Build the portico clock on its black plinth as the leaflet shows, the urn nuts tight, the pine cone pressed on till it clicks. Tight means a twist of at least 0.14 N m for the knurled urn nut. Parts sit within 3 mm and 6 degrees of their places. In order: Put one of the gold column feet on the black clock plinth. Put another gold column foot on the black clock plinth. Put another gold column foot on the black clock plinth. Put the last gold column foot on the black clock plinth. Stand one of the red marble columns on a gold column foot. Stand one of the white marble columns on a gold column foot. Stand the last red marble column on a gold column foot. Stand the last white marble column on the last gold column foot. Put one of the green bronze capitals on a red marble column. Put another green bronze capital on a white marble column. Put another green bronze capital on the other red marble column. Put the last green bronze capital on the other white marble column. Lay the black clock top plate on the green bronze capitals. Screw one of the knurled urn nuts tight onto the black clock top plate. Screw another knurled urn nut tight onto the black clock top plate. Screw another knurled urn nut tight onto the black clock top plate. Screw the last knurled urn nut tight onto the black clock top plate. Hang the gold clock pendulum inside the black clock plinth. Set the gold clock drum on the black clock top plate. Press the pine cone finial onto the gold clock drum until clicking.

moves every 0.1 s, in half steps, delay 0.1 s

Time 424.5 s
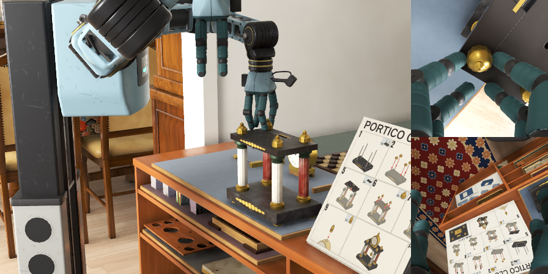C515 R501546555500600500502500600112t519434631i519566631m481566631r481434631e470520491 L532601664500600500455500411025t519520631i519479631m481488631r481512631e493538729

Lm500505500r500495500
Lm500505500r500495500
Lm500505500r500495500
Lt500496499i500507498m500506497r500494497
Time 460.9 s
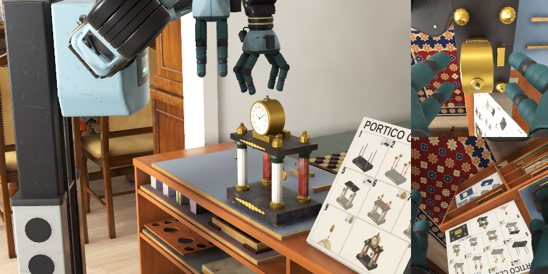C515 R500547554500600500502500600112t519434631i519566631m481566631r481434631e470520491 L530574650501600499590499543058t519537631i519463631m481463631r481537631e497520724

L479542618502518501500
L487552616502520501500
L494558613502520501500
L500562609504520502500
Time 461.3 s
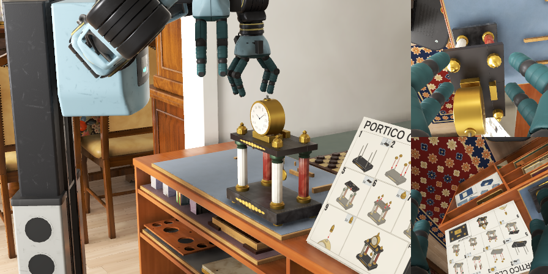C515 R500546555500600500502500600112t519434631i519566631m481566631r481434631e470520491 L527582671501600498595500532058t519537631i519463631m481463631r481537631e481530736

L506566608504522502500
L512568604503522499500
L518572601503522499500
L522574598503522499500
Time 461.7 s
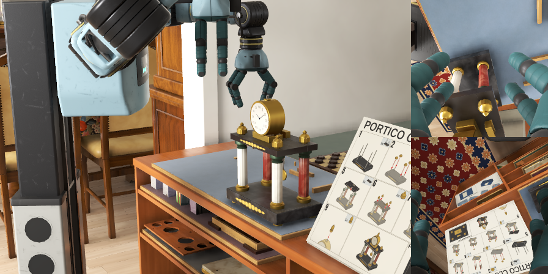C515 R500546555500600500502500600112t519434631i519566631m481566631r481434631e470520491 L529593689500600498598500519058t519537631i519463631m481463631r481537631e470536740

L527576597503524499500
L531578594503524499500
L535578591503522499500
L539580587503520499500
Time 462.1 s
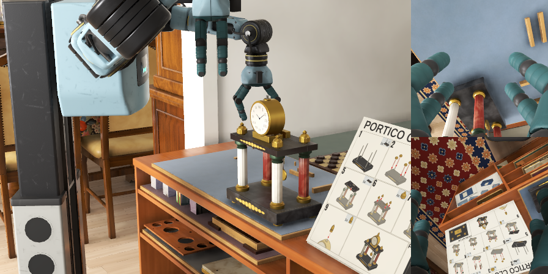C515 R500546555500600500502500600112t519434631i519566631m481566631r481434631e470520491 L534607706499600499600501505058t519537631i519463631m481463631r481537631e468538740

L546580584504520497500e533502493
L548582580502520496500e549500490
L550578575502518496500
L550574568502516496500
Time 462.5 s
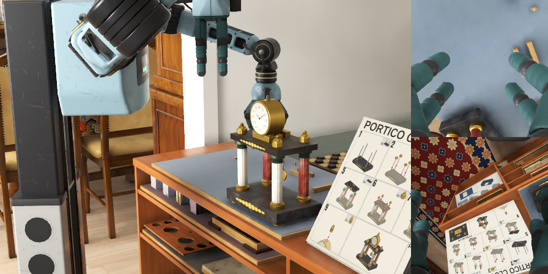C515 R500546555500600500502500600112t519434631i519566631m481566631r481434631e470520491 L543621721499600498600501493058t519537631i519463631m481463631r481537631e475538738

L548566558504512497500
L542558545504510497500
L532550533
L519536519502504496500
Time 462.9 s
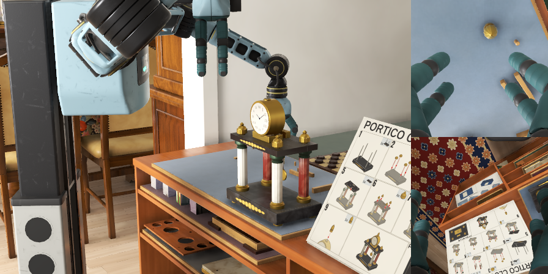C515 R501546555500600500502500600112t519434631i519566631m481566631r481434631e470520491 L551633730499600499599501486058t519537631i519463631m481463631r481537631e485541734

L509520509
hold
hold
hold
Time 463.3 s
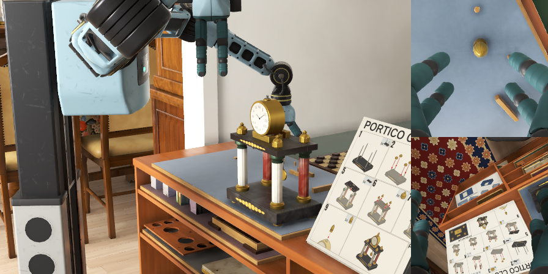C515 R500546555500600500502500600112t519434631i519566631m481566631r481434631e470520491 L553636732500600499599500485058t519537631i519463631m481463631r481537631e487542733

hold
hold
hold
L499498497
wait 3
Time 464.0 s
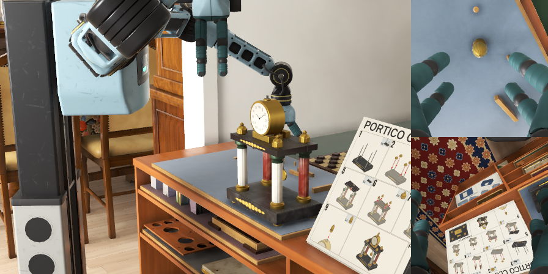C515 R500546555500600500502500600112t519434631i519566631m481566631r481434631e470520491 L553636732500600500599500485058t519537631i519463631m481463631r481537631e487542733

L498514499t500494500i500506500m500506500r500494500
L499528497t500488500i500512500m500512500r500488500
L497536496t500488500i500512500m500512500r500488500
L499534497t500496499i500507499m500507499r500493499
L498528499t500485495i500523493m500523493r500476493
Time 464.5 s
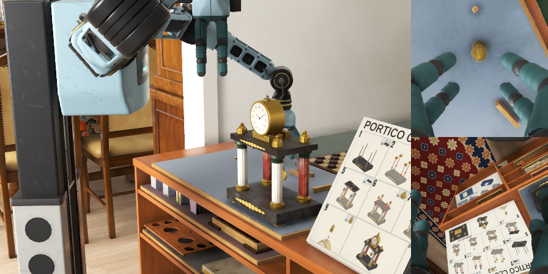C515 R501546555500600500502500600112t519434631i519566631m481566631r481434631e470520491 L553641732500600500599500485038t519526631i519472631m481473631r481527631e489545731

L498520499t500495499i500506499m500506499r500493499
L496512498t500487496i500517495m500518494r500482494
Lt500506503i500491504m500492503r500509503
Lt500506502i500491503m500491503
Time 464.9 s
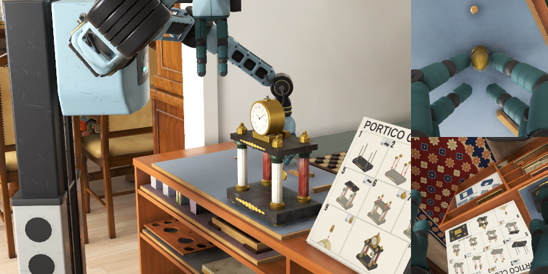C515 R500546555500600500502500600112t519434631i519566631m481566631r481434631e470520491 L553645732500600500599500485015t519517628i519485628m481487627r481513628e490546731

Lt500509503i500489504
Lt500504500i500495501
Lt500495500i500505500m500504500r500496500
Lt500495500m500505500r500495500
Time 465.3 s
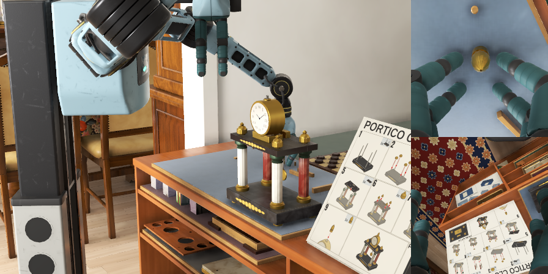C515 R501546555500600500502500600112t519434631i519566631m481566631r481434631e470520491 L553645732500600500599500485033t519525631i519475632m481477631r481523631e490546731

Lt500495500
Lt500495500i500505500m500505500r500495500
Lt500495500i500505500m500505500r500495500
Lt500495500i500505500m500505500r500495500
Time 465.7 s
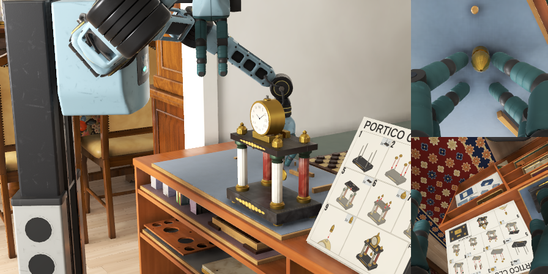C515 R500546555500600500502500600112t519434631i519566631m481566631r481434631e470520491 L553645732500600500599500485019t519518631i519482631m481483631r481517631e490546731

Lt500495500i500505500m500505500r500495500
Lt499500500i500501500m500505500r500495500
Lt500493497i500510496m500509497r500491497
Lt500482491i500528485m500525486r500475486
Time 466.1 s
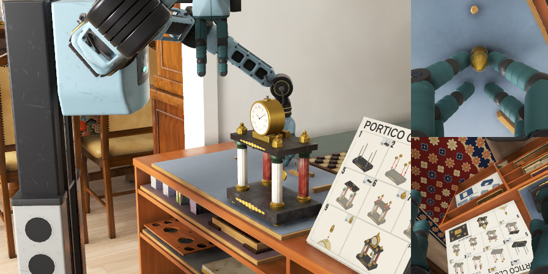C515 R500546555500600500502500600112t519434631i519566631m481566631r481434631e470520491 L553645732500600500599500485015t519515632i519485632m481488631r481512631e490546731

Lt500472484i500540472m500535474r500465474
Li500539472
L498494499i500540472
L498472499t500473485i500541470m500531476r500469476
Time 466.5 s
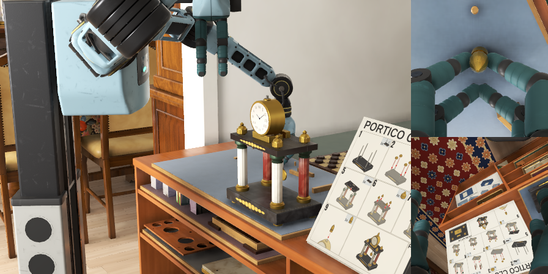C515 R501546555500600500502500600112t519434631i519566631m481566631r481434631e470520491 L553645732500600500599500485010t518512630i519487631m481495628r481505628e490546731

L498448495t500473484i500541469m500531475r500469475
L494424474
L487410452
L483404430
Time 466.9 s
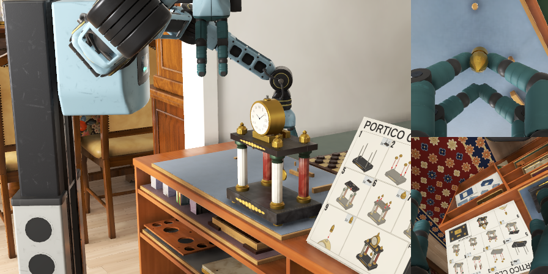C515 R501546555500600500502500600112t519434631i519566631m481566631r481434631e470520491 L553636729501600500599499485010t518512630i519487631m481495628r481505628e485541734

L481402417
L479402409
Re500502500 L479404404i500542468m500532474r500468474e491472504
L478406402
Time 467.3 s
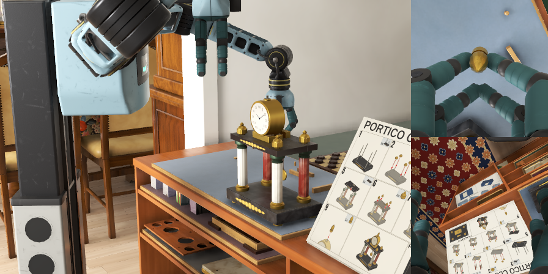C515 R500546555500600500502500600112t519434631i519566631m481566631r481434631e470520491 L550619715501600500599499485010t518512630i519487631m481495628r481505628e480537736

L476408401
L475410398
L476412396
L475414395
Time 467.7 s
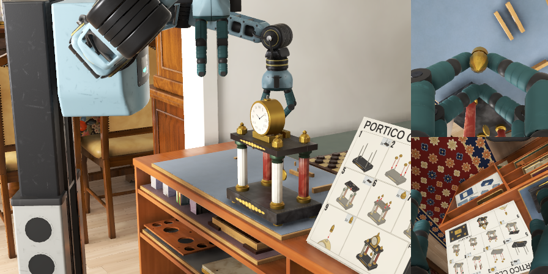C515 R500546555500600500502500600112t519434631i519566631m481566631r481434631e470520491 L546602698501600500599499485010t518512630i519487631m481495628r481505628e481533736

L476416394
L475418391
L476422389e551458464
L474424388e555454457
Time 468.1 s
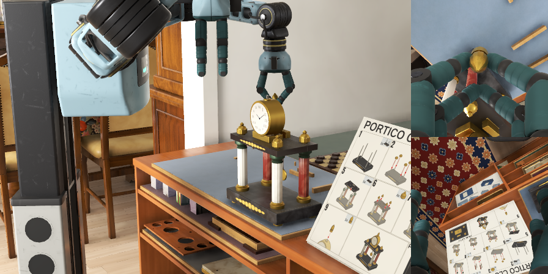C515 R501546555500600500502500600112t519434631i519566631m481566631r481434631e470520491 L542588679501600500599499485010t518512630i519487631m481495628r481505628e488527732

L472426387e556452451
L471430385e559454441
L472436383e558452434
L473444381
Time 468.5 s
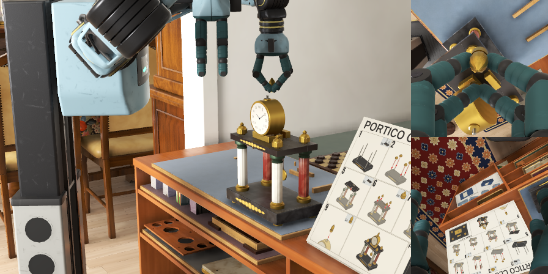C515 R500546555500600500502500600112t519434631i519566631m481566631r481434631e470520491 L538575659501600501599499485010t518512630i519487631m481495628r481505628e498518722

L474452384
L475470395
L479488409
L483510434
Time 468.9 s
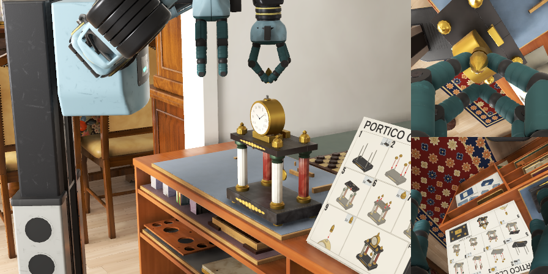C515 R501547555500600500502500600112t519434631i519566631m481566631r481434631e470520491 L534568640501600501599500485010t518512630i519487631m481495628r481505628e507512709

L489526458
L493524480t500473485i499542467
hold
hold
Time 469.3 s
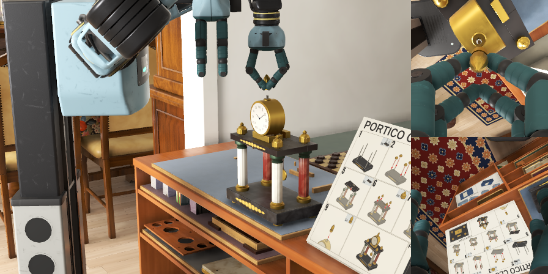C515 R501547555500600500502500600112t519434631i519566631m481566631r481434631e470520491 L533571632500600500599500485010t518512630i519487631m481495628r481505628e510513705

hold
hold
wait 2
L498500504
hold
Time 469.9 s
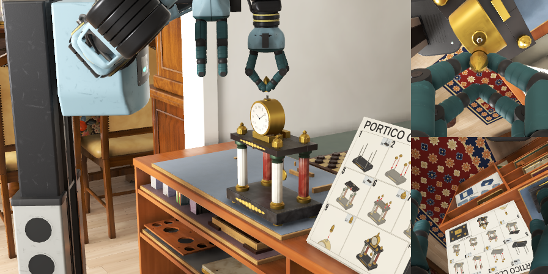C515 R501547555500600500502500600112t519434631i519566631m481566631r481434631e470520491 L533571632500600500599500485010t518512630i519487631m481495628r481505628e510513705

hold
Lt501474485i499542467m500531475r500469475
Li499542467
Li499542467
